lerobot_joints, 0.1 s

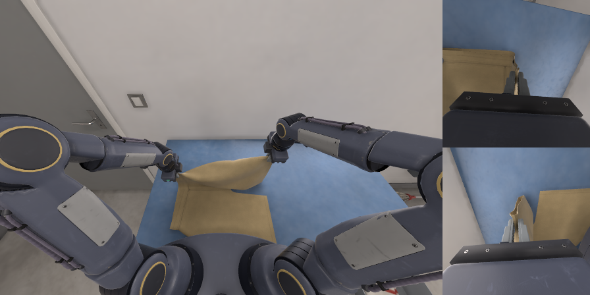R joints -29 10 -21 112 -23 49 109, 433 -209 461, 24 0 -97, -97 0 -24, 9. L joints -14 21 -12 122 -35 28 121, 421 207 352, 24 0 -97, 97 0 24, 6. Torso joints 592. Base. Camera 51 -1 959, 66 -1 -75, -1 -100 0
{"right_j1.pos": -28.7, "right_j2.pos": 10.0, "right_j3.pos": -21.3, "right_j4.pos": 111.9, "right_j5.pos": -23.4, "right_j6.pos": 49.4, "right_j7.pos": 109.4, "right_grip.pos": 8, "left_j1.pos": -14.1, "left_j2.pos": 20.7, "left_j3.pos": -12.2, "left_j4.pos": 122.4, "left_j5.pos": -35.4, "left_j6.pos": 28.4, "left_j7.pos": 120.7, "left_grip.pos": 6, "t1.pos": 591.6, "forward.pos": 0.0, "left.pos": 0.0, "turn_left.pos": 0.0}

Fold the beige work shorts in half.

{"right_j1.pos": -27.6, "right_j2.pos": 12.1, "right_j3.pos": -21.3, "right_j4.pos": 109.3, "right_j5.pos": -22.1, "right_j6.pos": 49.4, "right_j7.pos": 107.7, "right_grip.pos": 5, "left_j1.pos": -13.4, "left_j2.pos": 22.4, "left_j3.pos": -11.5, "left_j4.pos": 119.8, "left_j5.pos": -34.3, "left_j6.pos": 29.2, "left_j7.pos": 119.5, "left_grip.pos": 6, "t1.pos": 591.7, "forward.pos": -11.3, "left.pos": 1.8, "turn_left.pos": 0.0}
